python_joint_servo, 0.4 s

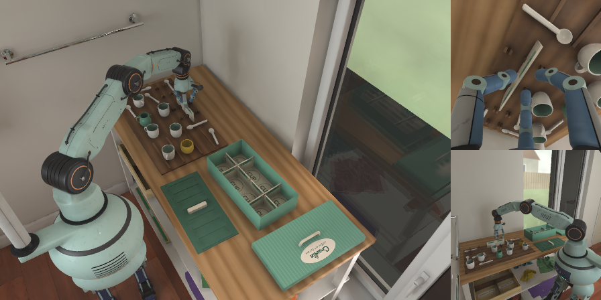R joints 59 61 48 6 66 -152, 334 -598 105, 0 -4 -100, -1 100 -4, 32, tips 0 -24 146, 21 12 147, -21 12 146. Torso joints 281. Base. Camera -956 -32 1274, 58 -35 -73, -52 -85 0
arm.servo_j([1.033, 1.062, 0.830, 0.102, 1.153, -2.649])
arm.gripper.move(0.032)
arm.move_thumb(0.000, -0.024, 0.146)
arm.move_index(0.021, 0.012, 0.147)
arm.move_middle(-0.021, 0.012, 0.146)
torso.move(0.281)
base.move(0.000, 0.000, 0.000)

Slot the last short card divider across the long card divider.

arm.servo_j([1.030, 1.098, 0.834, 0.104, 1.113, -2.650])
arm.gripper.move(0.019)
arm.move_thumb(0.000, -0.017, 0.146)
arm.move_index(0.013, 0.008, 0.147)
arm.move_middle(-0.014, 0.009, 0.146)
